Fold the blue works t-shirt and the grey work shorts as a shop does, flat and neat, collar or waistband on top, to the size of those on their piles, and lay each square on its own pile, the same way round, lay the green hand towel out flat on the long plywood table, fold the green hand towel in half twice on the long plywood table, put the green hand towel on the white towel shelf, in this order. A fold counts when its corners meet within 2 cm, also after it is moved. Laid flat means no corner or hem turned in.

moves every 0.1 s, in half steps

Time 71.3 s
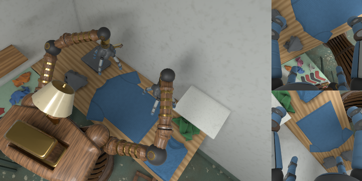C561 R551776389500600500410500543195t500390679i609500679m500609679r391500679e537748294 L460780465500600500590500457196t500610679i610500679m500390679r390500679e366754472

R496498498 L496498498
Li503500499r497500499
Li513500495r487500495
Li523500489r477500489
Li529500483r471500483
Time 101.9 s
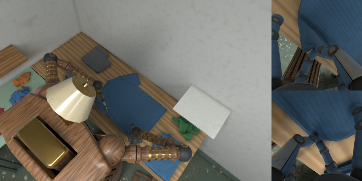C561 R518927357500600500585500447000t500490679i615500677m501510679r384500677e589799306 L431900437491599490563514576000t500507678i616500677m500489679r384500677e345799481

R503496497
R501484498500502500500
R502472501
R505462502500504500500
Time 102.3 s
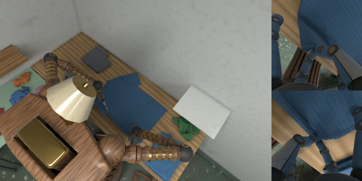C561 R519922357500600500584500446000t500490679i615500677m501510679r384500677e589796306 L431900437491599490563514576000t500507678i616500677m500489679r384500677e345798481

R508456506500506500500
R512458512500506500500
R515460515500506500500
R516468514500506500500
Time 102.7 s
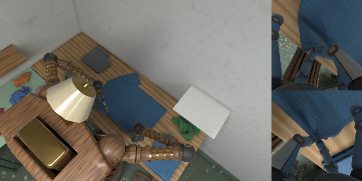C561 R522913360500600500581500441000t500490679i615500677m501510679r384500677e590788305 L431900437491599490563514576000t500507678i616500677m500489679r384500677e345798481

R514476513500506500500
R509484508
R507490503501502498500
R502494501
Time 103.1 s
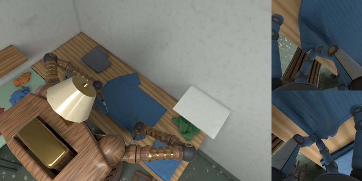C561 R524910362500600500580500439000t500490679i615500677m501510679r384500677e590784305 L431900437491599490563514576000t500507678i616500677m500489679r384500677e345798481

hold
hold
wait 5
R502498501 L502496501
R505496502 L507492505497500501500
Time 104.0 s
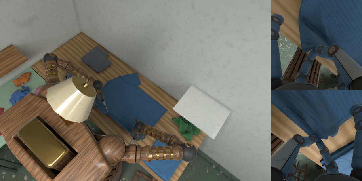C561 R524910362500600500580500439000t500490679i615500677m501510679r384500677e590784305 L432900437491599490563514576000t500507678i616500677m500489679r384500677e345798481

R510492507500502500500 L512486512497500503500
R513488510 L518478519496498505500
R520484515500502500500 L526472525493500506500
R522484519500504500500 L531468529493500506500
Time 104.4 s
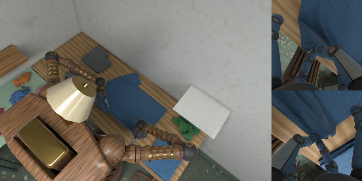C561 R527907365500600500579500438000t500490679i615500677m501510679r384500677e591781305 L436895441488598486562519576000t500507678i616500677m500489679r384500677e350795483

R523484521 L533470534492500508500
R523488521500502500500 L535476535490500507500
R525492522 L538482538490500507500
R524496524 L538490538492500508500
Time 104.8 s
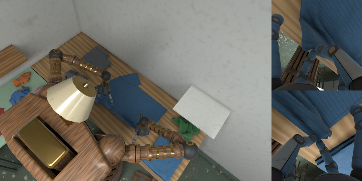C561 R533905370500600499578500437000t500490679i615500677m501510679r384500677e591776306 L443890450483596479561527574000t500507678i616500677m500489679r384500677e358792486

R524502524 L539498541492500509500
R524506524 L539504541490500509500e551518507
R524508524 L539510541490500507500
R523510523 L537518540492500508500
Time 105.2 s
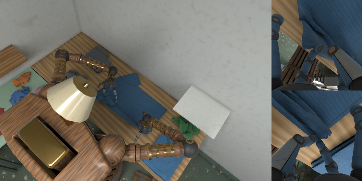C561 R539906376500600499578500437000t500490679i615500677m501510679r384500677e590776309 L452891459477593471559537572000t500507678i616500677m500489679r384500677e369795488

R520514520 L537522540492500508500
R520516520 L536526538492500508500
R518518519 L534530537492500508500
R516518518 L530534535493500506500
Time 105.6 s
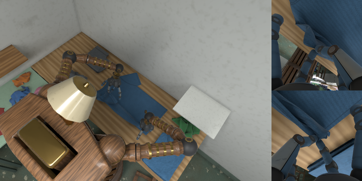C561 R543910381500600499578500437000t500490679i615500677m501510679r384500677e590778312 L460897468471589464556546569000t500507678i616500677m500489679r384500677e382799488

R517518516 L528538532496500505500
R513520515 L525540528496500505500
R512522512 L522542525495500507500
R512522512 L521546522496500505500
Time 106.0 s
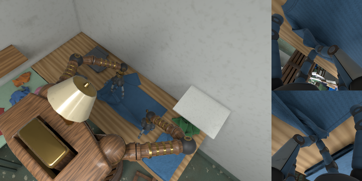C561 R547915385500600499577500437000t500490679i615500677m501510679r384500677e590782314 L466906475467585459554553566000t500507678i616500677m500489679r384500677e394806486

R510522511 L517548521497500503500
R509522508 L514548517497500503500
R506520507 L511542514497500503500
R505514504 L508534508
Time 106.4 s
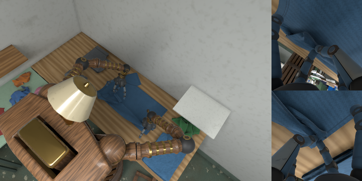C561 R549920387500600499577500437000t500490679i615500677m501510679r384500677e590785316 L469917479464582456552557564000t500507678i616500677m500489679r384500677e404813483

R503508503 L505522504500502500500
R501504503 L501512503
R498502499
L498500499
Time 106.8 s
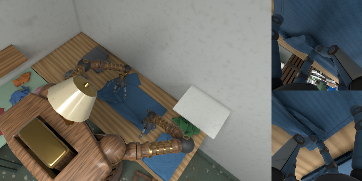C561 R550922388500600500578500437000t500490679i615500677m501510679r384500677e589787317 L470920480463582456552557563000t500507678i616500677m500489679r384500677e407815482

hold
hold
hold
R497496497 L497492497
R495492496 L494486493503500499500
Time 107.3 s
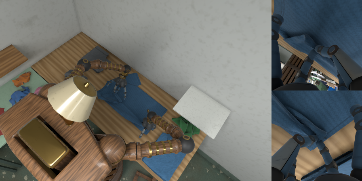C561 R550921388500600500578500437000t500490679i615500677m501510679r384500677e589786316 L470919480464582456552557563000t500507678i616500677m500489679r384500677e406815482

R494486493 L490478489503500497500
R491480490 L483470484504500495500
R486472487 L479458478507500494500
R485468485 L474448474508498492500e445474515
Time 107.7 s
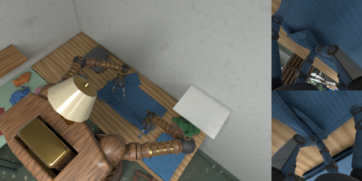C561 R548917386500600500578500437000t500490679i615500677m501510679r384500677e590783315 L467912476467586461555551566000t500507678i616500677m500489679r384500677e398809485

R484468482 L472448470508500492500e442474512
R482470481 L470450469508500492500
R482472481 L470452465508500491500
R482474481 L468454464510500491500
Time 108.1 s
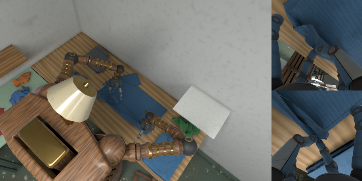C561 R544910382500600500578500437000t500490679i615500677m501510679r384500677e590778312 L461901469473591468558542570000t500507678i616500677m500489679r384500677e383802487

R481476479 L465458461510500491500
R478480475 L461464459508500491500
R476482474 L460470456508498491500
R474486474 L459476454510498491500
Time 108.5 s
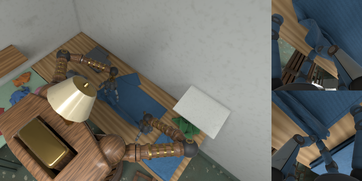C561 R539906377500600500578500437000t500490679i615500677m501510679r384500677e590776309 L453894460480595476560531574000t500507678i616500677m500489679r384500677e370795488

R473490473 L455482452510500491500e450490494
R472494470 L456488450510500491500e449500491
R472498468 L456496450508500491500e452500490
R471502467 L456504450508500491500e459502489
